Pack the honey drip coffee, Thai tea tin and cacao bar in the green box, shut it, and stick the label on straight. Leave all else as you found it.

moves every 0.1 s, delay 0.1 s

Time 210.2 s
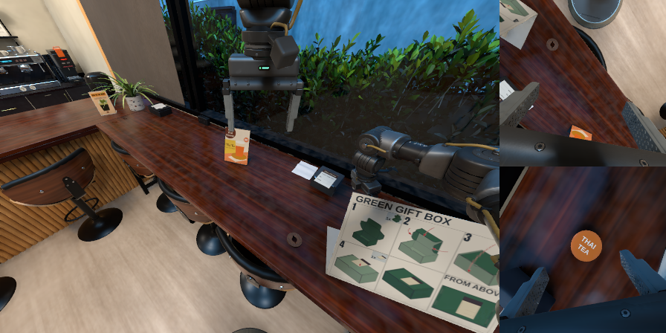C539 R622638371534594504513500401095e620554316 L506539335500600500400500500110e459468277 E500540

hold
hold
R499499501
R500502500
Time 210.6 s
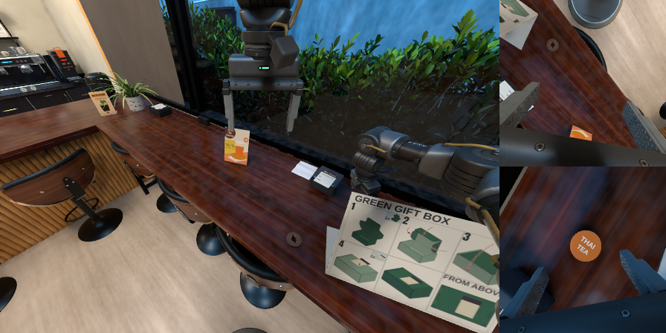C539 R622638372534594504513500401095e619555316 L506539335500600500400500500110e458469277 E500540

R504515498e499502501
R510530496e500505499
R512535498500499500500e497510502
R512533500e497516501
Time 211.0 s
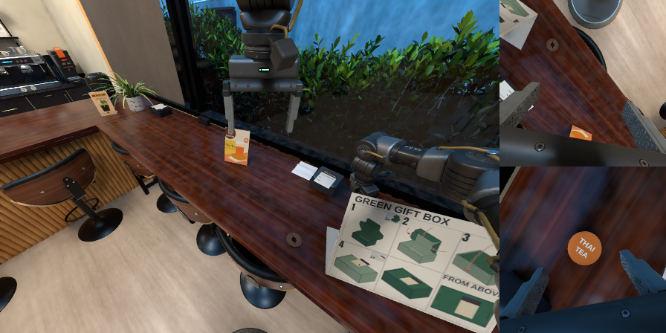C539 R624645371534594504513500401095e619556317 L506539335500600500400500500110e458469277 E500540

R509525501e497514501
R505517500501500500497
R502508500
hold
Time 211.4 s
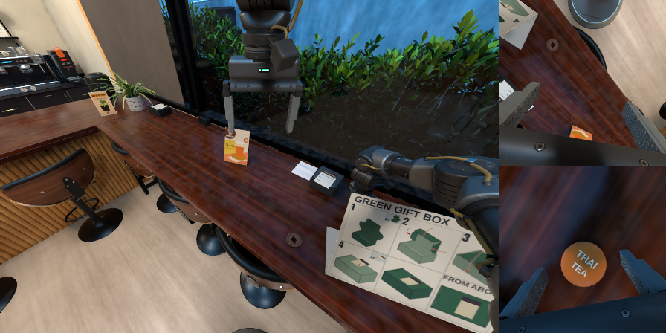C539 R628657371534594505514500401095e617562317 L506540335500600500400500500110e458469277 E500540

R500499500500500500497
hold
R500500500500500500497
hold
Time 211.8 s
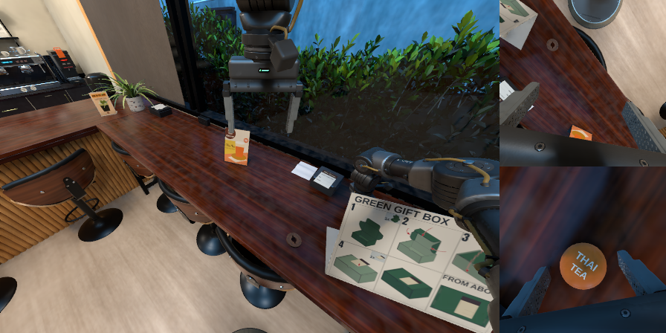C539 R628657371534594505514500401089e618563317 L506540335500600500400500500110e458469277 E500540

R500500500500500500497
hold
R499499499500500500497
hold
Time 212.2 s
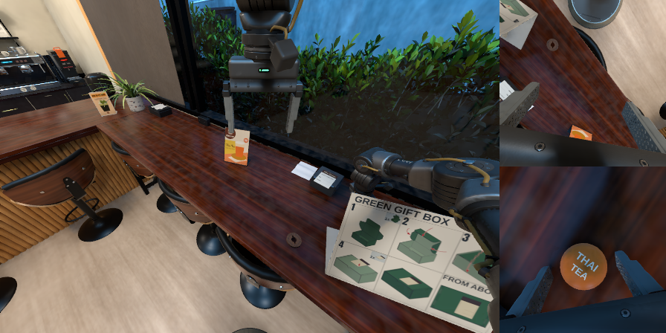C539 R628657371534594505514500401083e618563317 L506540335500600500400500500110e458469277 E500540

R500500500500500500497
hold
R500500500500500500497
hold
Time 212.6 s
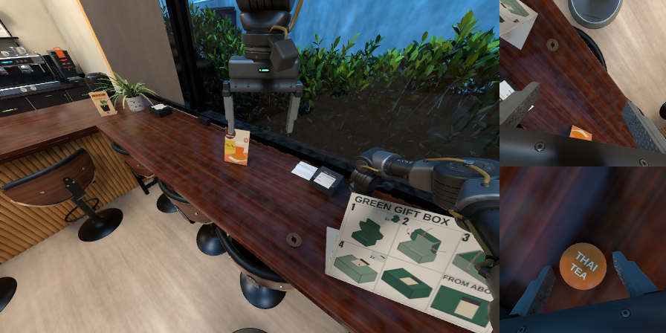C539 R628657371534594505514500401077e618563317 L506540335500600500400500500110e458469277 E500540

R500499500500500500497
hold
R499500500500500500497
hold
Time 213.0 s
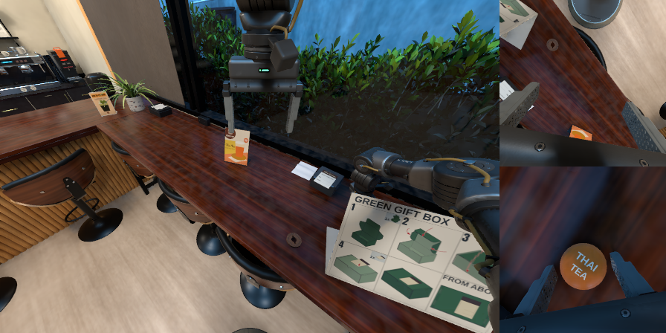C539 R628657371534594505514500401071e618563317 L506540335500600500400500500110e458469277 E500540

R500500500500500500497
hold
R500500500500500500497
hold
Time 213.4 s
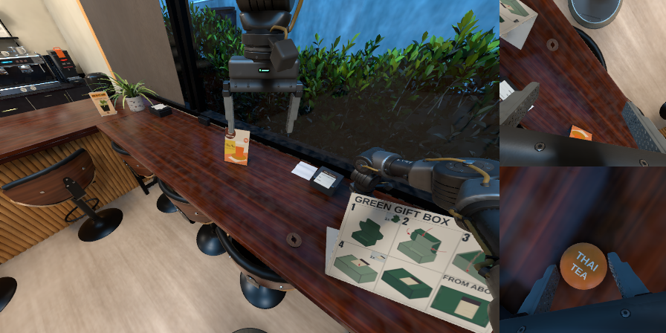C539 R628657371534594505514500401065e618563317 L506540335500600500400500500110e458469277 E500540

R499499499500500500497
hold
R500500500500500500497
hold
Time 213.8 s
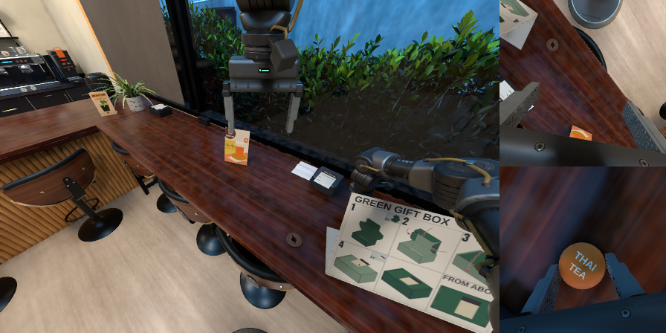C539 R628657371534594505514500401059e618563317 L506540335500600500400500500110e458469277 E500540

R500500500500500500497
hold
R500500500500500500497
hold
R500500500500500500497
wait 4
R501500500
hold
